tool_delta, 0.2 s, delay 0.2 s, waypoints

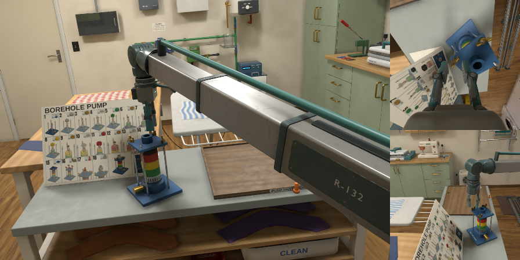R -174 357 1054, 0 100 0, -9 0 -100, 31. Camera 581, -3 35 94, 100 8 0

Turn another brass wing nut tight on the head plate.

R500500500500500378500
